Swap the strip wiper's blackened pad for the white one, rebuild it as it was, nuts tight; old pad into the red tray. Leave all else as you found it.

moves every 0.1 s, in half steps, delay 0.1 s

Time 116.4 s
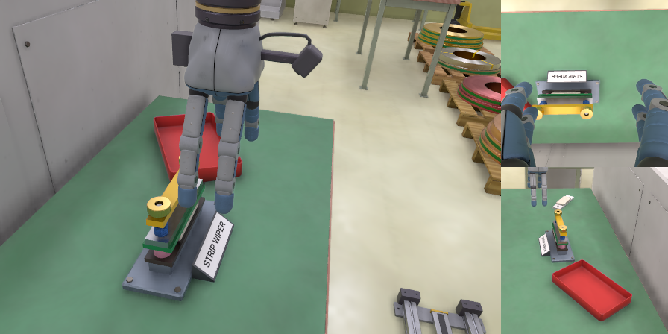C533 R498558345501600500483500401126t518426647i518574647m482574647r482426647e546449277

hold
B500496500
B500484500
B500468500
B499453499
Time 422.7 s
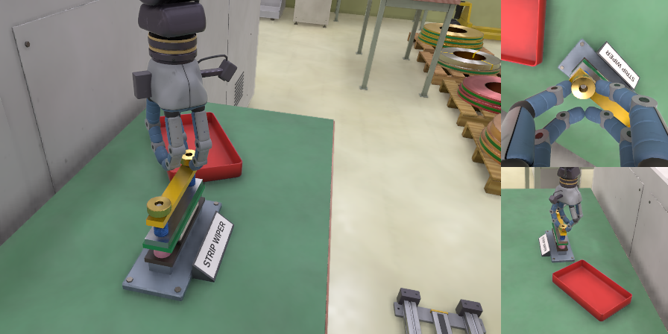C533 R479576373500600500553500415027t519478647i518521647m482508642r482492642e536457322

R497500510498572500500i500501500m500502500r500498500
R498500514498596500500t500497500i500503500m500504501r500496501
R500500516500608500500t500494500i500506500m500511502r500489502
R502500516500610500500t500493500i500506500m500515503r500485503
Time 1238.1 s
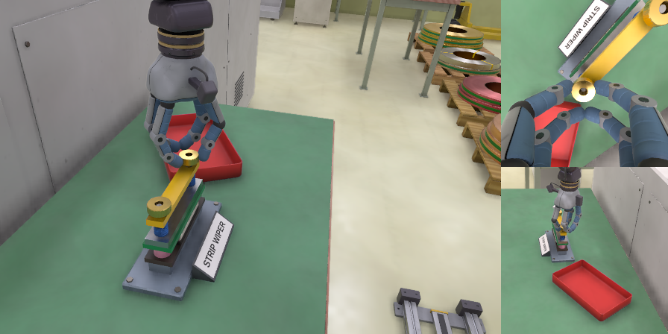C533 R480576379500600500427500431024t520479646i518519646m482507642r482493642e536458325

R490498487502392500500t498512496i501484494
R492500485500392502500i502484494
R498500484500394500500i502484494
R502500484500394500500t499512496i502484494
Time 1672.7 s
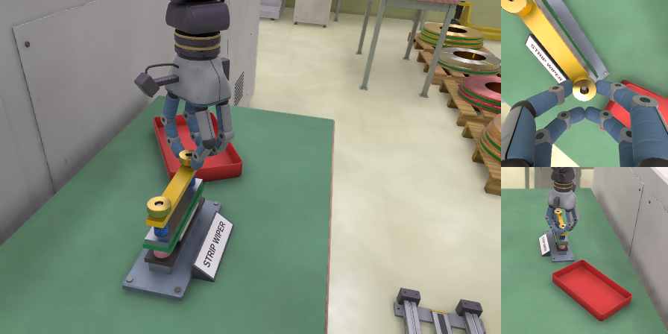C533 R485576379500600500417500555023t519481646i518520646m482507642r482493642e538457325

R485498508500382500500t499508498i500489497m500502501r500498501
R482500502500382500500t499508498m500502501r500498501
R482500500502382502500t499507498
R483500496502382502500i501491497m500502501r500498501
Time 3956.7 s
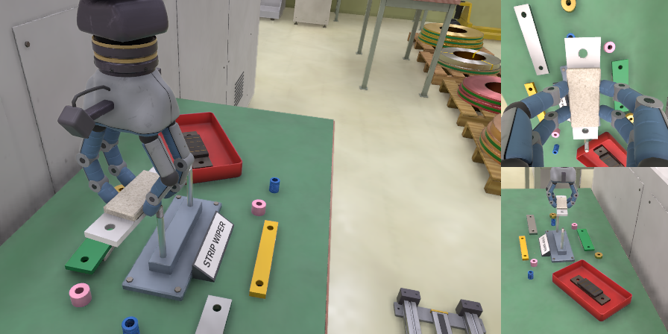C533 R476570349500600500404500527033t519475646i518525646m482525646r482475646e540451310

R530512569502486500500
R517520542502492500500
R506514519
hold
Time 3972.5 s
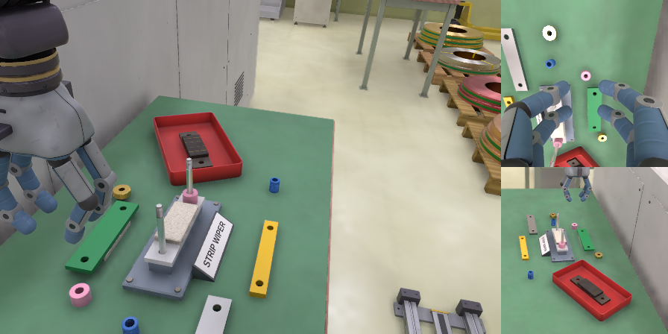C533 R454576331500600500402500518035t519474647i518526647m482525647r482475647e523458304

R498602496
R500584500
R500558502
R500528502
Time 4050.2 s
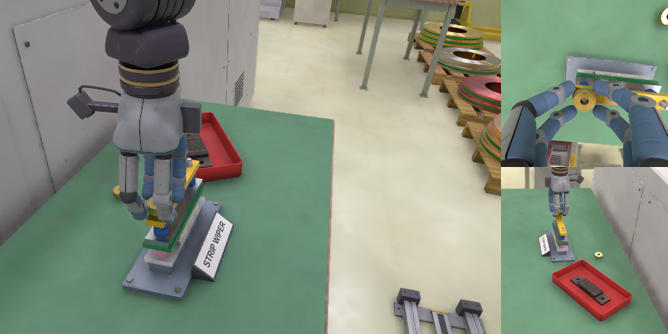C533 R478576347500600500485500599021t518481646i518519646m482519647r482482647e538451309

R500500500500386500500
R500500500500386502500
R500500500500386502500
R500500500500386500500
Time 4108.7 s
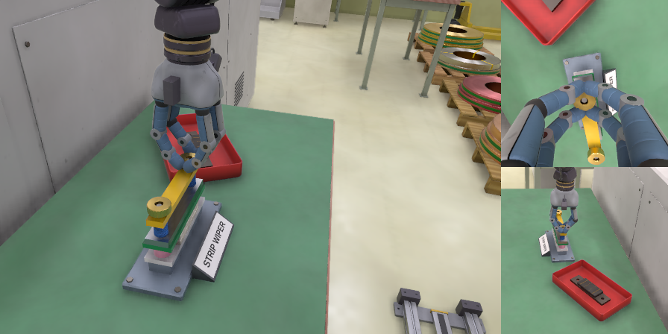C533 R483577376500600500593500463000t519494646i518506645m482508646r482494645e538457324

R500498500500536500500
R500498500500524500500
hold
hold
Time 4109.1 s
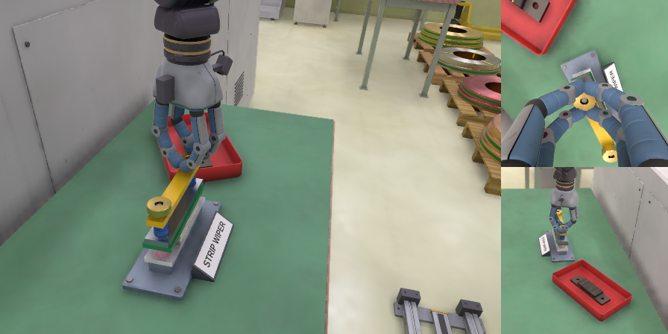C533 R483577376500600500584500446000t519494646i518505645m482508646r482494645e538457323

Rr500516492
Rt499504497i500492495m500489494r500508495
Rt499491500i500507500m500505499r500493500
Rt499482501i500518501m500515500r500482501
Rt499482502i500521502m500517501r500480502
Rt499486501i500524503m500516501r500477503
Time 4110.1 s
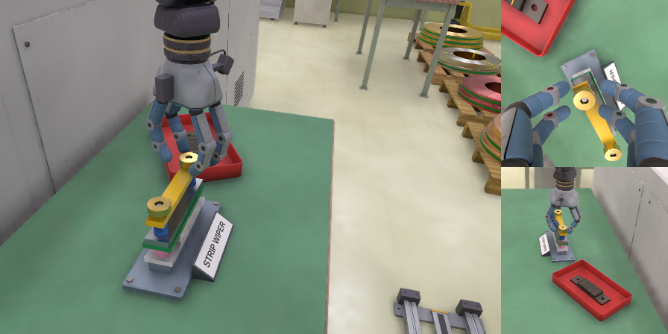C533 R483577376500600500583500444037t518474647i518528647m482526647r482473647e538457323

hold
hold
R500482500
R502460498
R510432497
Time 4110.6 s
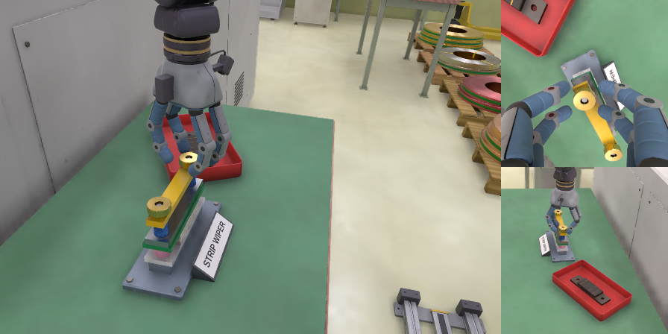C533 R483575376500600500583500444035t518475647i518525647m482525646r482475647e539455322

R524416495
R549414492
R567430488
R563452489
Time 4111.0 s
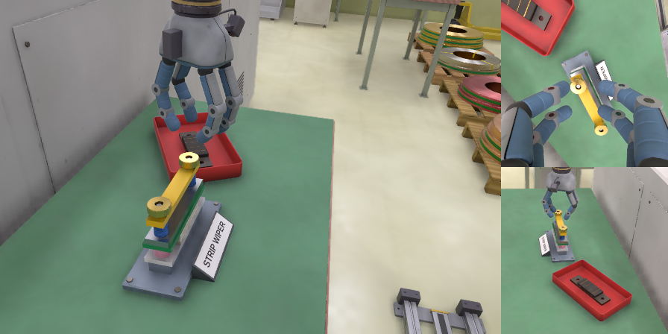C533 R490559375500600501583501444035t518475647i518525647m482525646r482475647e550449314

R545468491
R524484495
hold
hold
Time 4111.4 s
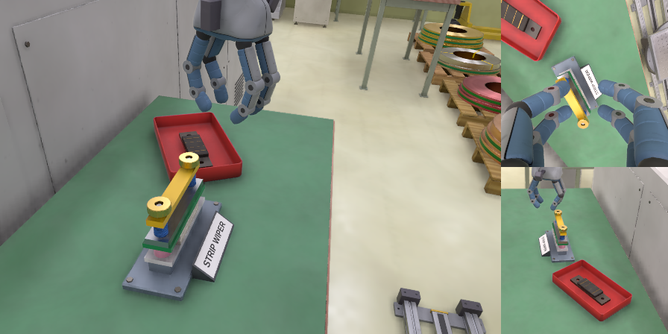C533 R498553373500600500583501444035t518475647i518525647m482525646r482475647e554446310

hold
R493504495500486500500t500502500i500498500m500499500r500502500
R488508487500468500500
R479512474500444500500t500505498i500493498m500493498r500508498
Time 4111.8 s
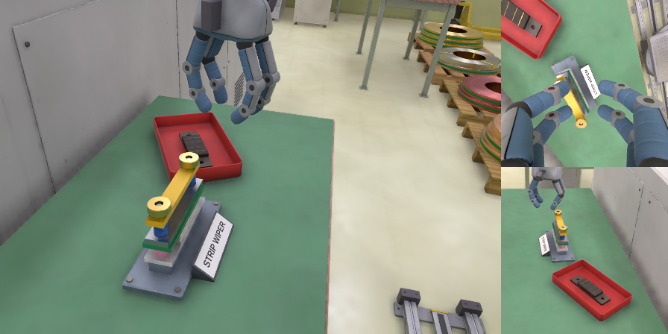C533 R497554372500600500588500453032t518476647i518524647m482525646r482476647e554447310

R472516465500424500500t500502500i500499500m500499500r500501500
R467520458500408500500t500501500i500499500m500499500r500502500
R466522454500402500500t500505499i500493498m500493498r500507498
R464522454500400500500t500500501i500500501m500500501r500499500
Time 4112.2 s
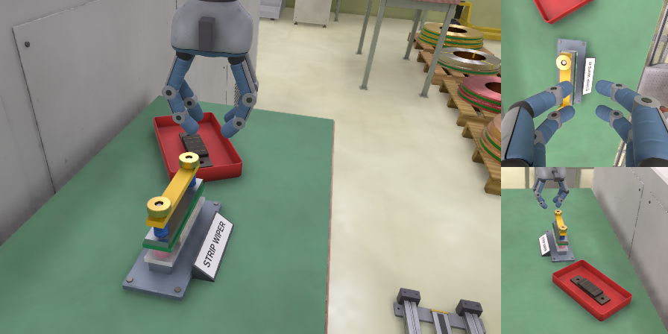C533 R491557364500600500599500511026t518479646i518521646m482522646r482480646e551447309

R464522454500400500500i500501501
R464522454500400502500t500497501
R464522454500400502500r500498501
R464524454500400502500
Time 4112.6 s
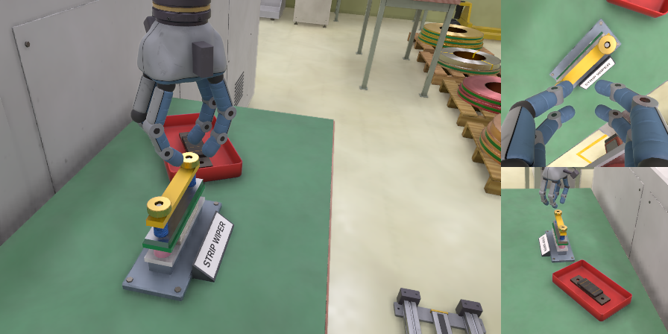C533 R484562355500600500569500573027t518478647i518521647m482522647r482478646e547448307

R467528456500404500500
R474546467500426500500
R484564482500454500500
R493562493500480500500
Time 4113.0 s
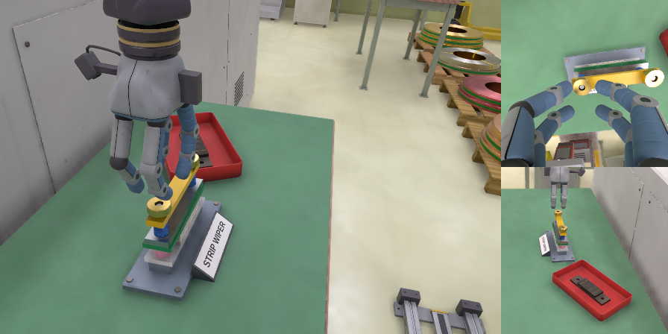C533 R478571348501600500523500597027t518478647i518522647m482522647r482478647e541450308

R498542498
R500520500500500502500
hold
hold
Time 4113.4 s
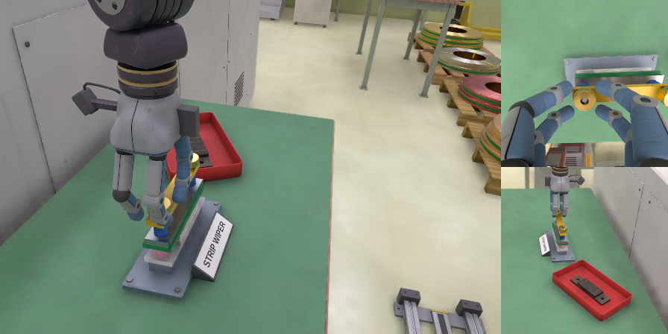C533 R478577347500600500520500598028t518478647i518522647m482522647r482478647e538451309

R500500500
Rt500502500i500498500m500498500r500502500
Rt500505500i500495500m500494500r500505500
Rt500505500r500505500
Rt500505500i500495500m500494500r500505500
Rt500505500i500495500m500494500r500505500
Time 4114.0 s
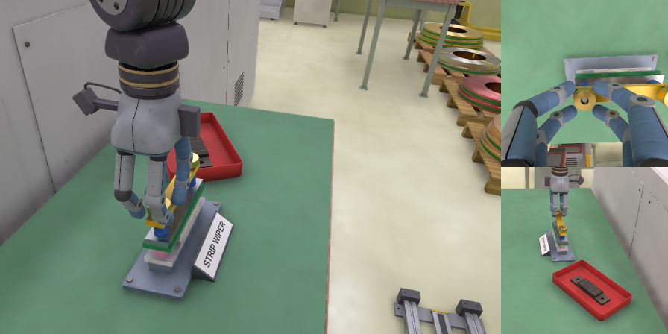C533 R478577347500600500520500598018t518483647i518517647m482517647r482483647e538451309

Rt500505500i500495500m500494500r500505500
Rt500505500i500494500m500494500r500505500
Rt500505500i500494500m500494500r500505500
Rt500505500i500494500m500499500r500505500
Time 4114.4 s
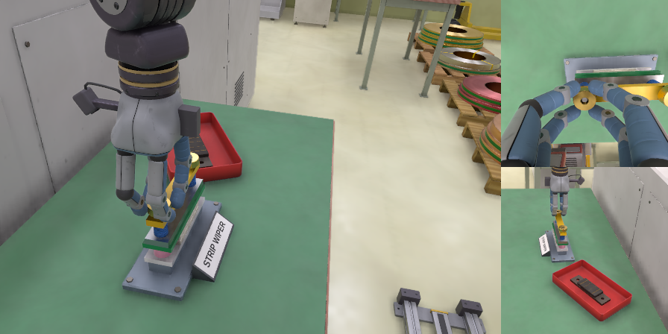C533 R478577347500600500520500598007t518488647i518512647m482512648r482487647e538451309

Rt500503498i500495498m500494497r500505498
Rt500508496i500489494m500486493r500512494
Rt500512493i500482490m500479489r500518490
R500500500500504500500t500513494i500482490m500479490r500519490
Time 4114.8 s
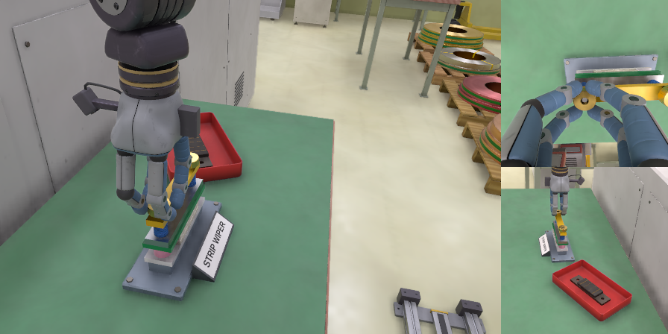C533 R478577348500600500520500598000t519492645i518508646m482509646r482491645e538451309

R500500500500524500500i500483491
R500498500500546500500i500484492
R500498498500558500500r500516493
R500498498500558500500
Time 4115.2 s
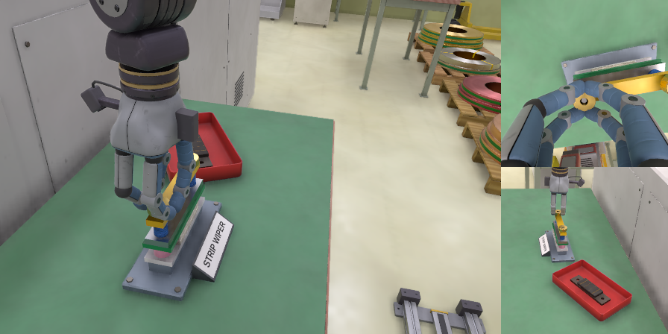C533 R478577348500600500540500592000t519495644i518506645m482506645r482493644e538451310

R500498498498538500500
hold
R500498500500504500500
hold
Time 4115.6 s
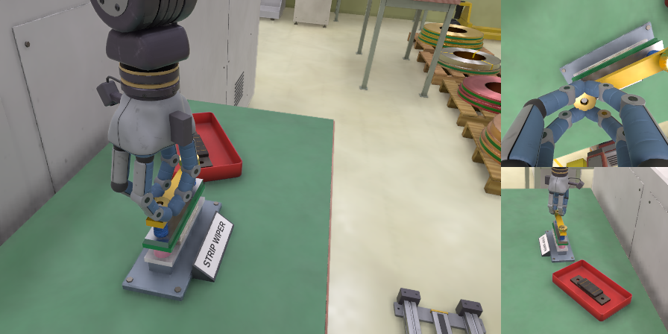C533 R478577348500600500559500581000t519495644i518506645m482507645r482494645e538451310

hold
R500498500500522500500
R500498500500544500500
R500498500500556500500
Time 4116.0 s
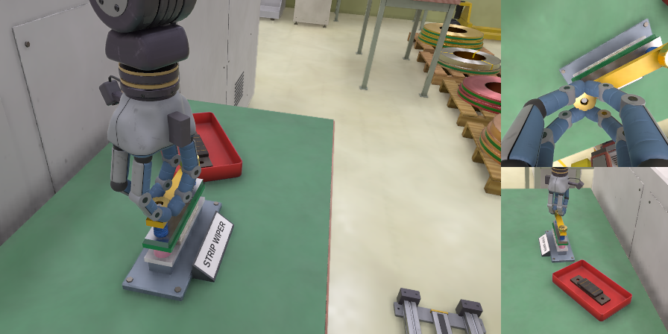C533 R478577348500600500569500572000t519495644i518506645m482507645r482494645e538451310

R500498500500554500500
R500498500500536500500
hold
hold
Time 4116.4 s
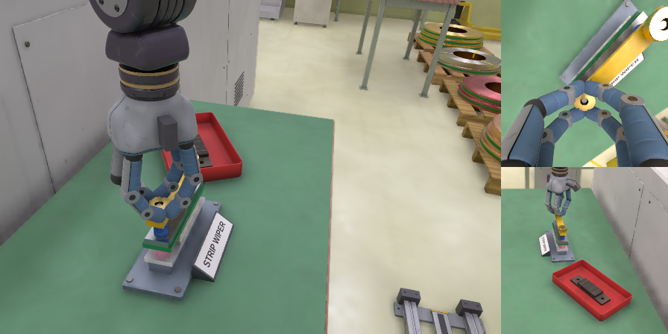C533 R478577348500600500584500554000t519495644i518506645m482507645r482494645e538451310

hold
R500498500500524500500
R500498500500546500500
R500498500500558500500
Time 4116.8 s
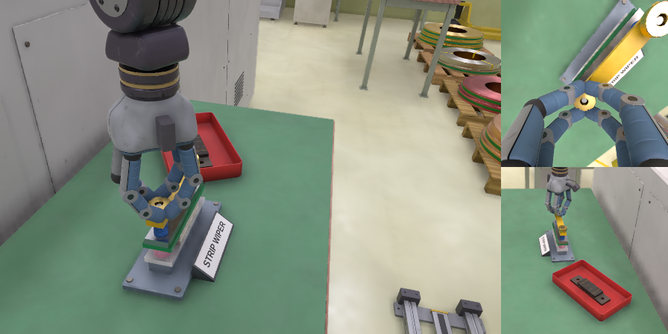C533 R478577348500600500591500542000t519495644i518506645m482507645r482494645e538451310

R500498500500556500500
R500498500500538500500
hold
hold
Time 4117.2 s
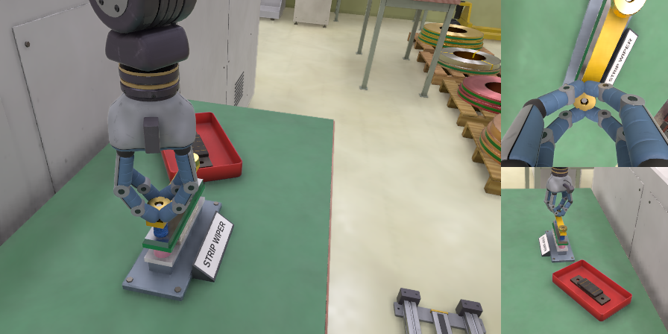C533 R478577347500600500598500520000t519494645i518506645m482507645r482494645e538451309

hold
Rt499507497i500487494m500485493r500512494
Rt499497499i500500498m500498497r500500498
Rt499485501i500514501m500513500r500486501
Rt499482502i500519502m500518501r500481502
Rt499482502i500523503m500519502r500478503
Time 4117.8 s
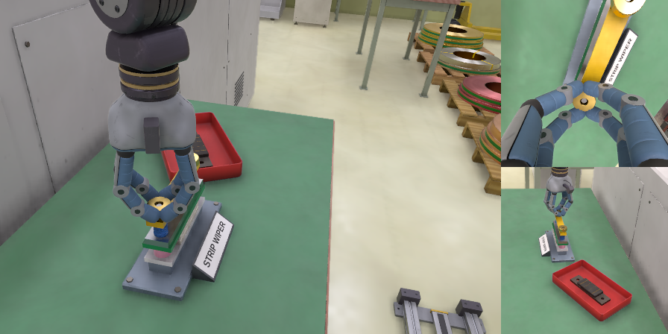C533 R478577348500600500598500520004t519486645i518506643m482511644r482493643e538452310

Rt500491501i500526504r500475504
Rt500498500i500530505m500504501r500471505
Ri500510501r500490501
Ri500498500r500502500
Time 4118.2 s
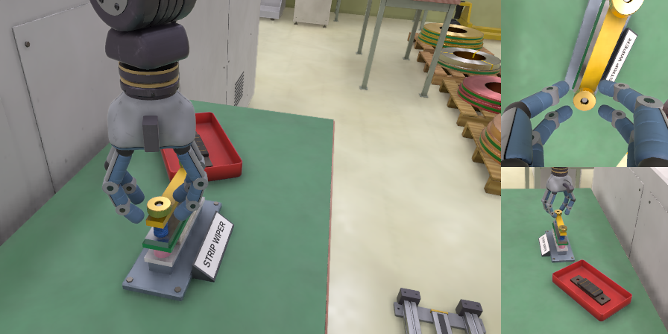C533 R478577348500600500598500518039t518474647i518528647m482526646r482472647e538451309

Ri500493500m500499500r500507500
Ri500494500
hold
hold
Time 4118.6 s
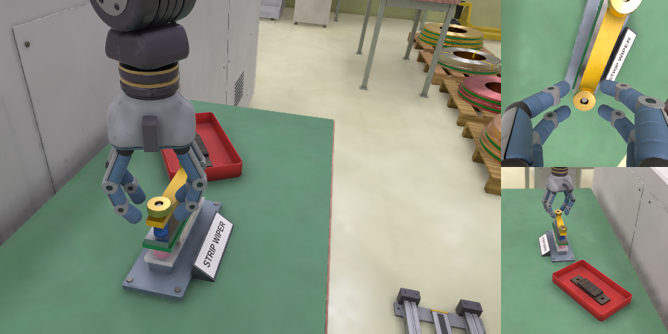C533 R478577348500600500598500517035t518475646i518526647m482525647r482474647e538451309

R500482498
R502462498
R510432497
R524416497
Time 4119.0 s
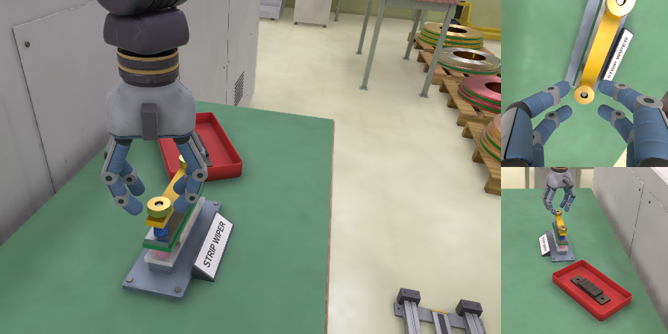C533 R479570347500600500599500517034t518475646i518525647m482525647r482475647e542449307

R547414492
R565430488
R563450489
R545468491
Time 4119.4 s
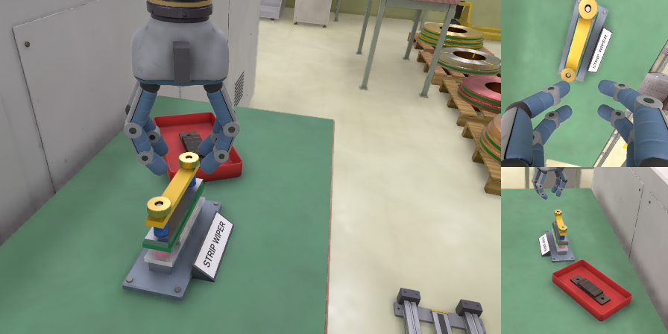C533 R488556346500600501599500517034t518475646i518525647m482525647r482475647e553445301

R524486495
hold
hold
R500500500
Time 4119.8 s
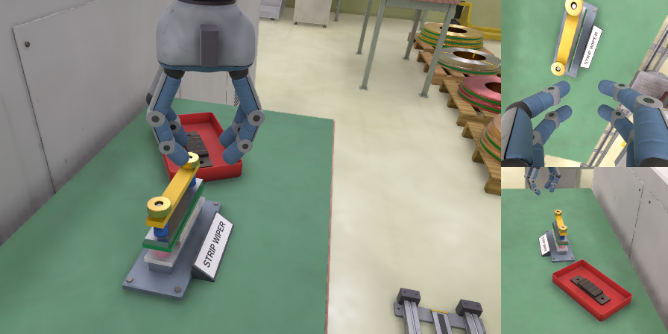C533 R493553345500600500599500517034t518475646i518525647m482525647r482475647e560443297

hold
hold
hold
hold
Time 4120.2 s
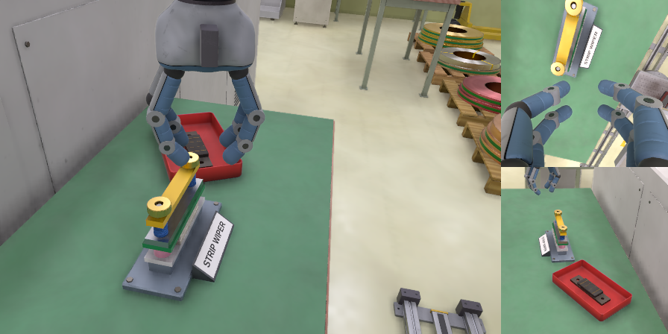C533 R493553345500600500599500517034t518475646i518525647m482525647r482475647e560443297

hold
hold
hold
hold
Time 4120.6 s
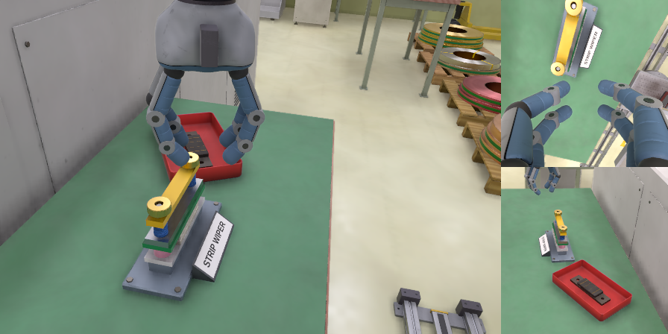C533 R493553345500600500599500517034t518475646i518525647m482525647r482475647e560443297

done
